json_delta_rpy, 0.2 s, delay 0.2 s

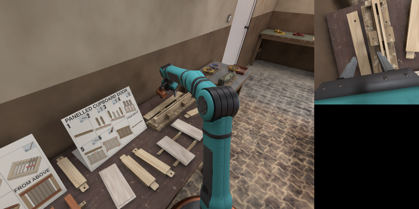R 669 -515 118, 2 -36 -93, -100 1 -2, 60. Base. Camera 97 402 774, 50 -65 -58, -78 -62 3

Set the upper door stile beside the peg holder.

{"arm": {"position": {"x": 2.1, "y": -5.3, "z": -15.9}}}
